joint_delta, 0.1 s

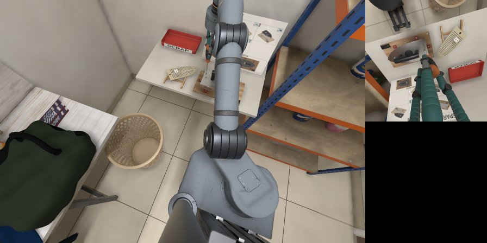R joints -51 32 58 30 -37 114 134, 623 282 252, 0 0 -100, -47 88 0, 38. Torso joints 849. Base. Camera -5 190 810, 37 14 -92, 36 -93 0

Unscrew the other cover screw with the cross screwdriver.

R492515519497512478505486 B500500500
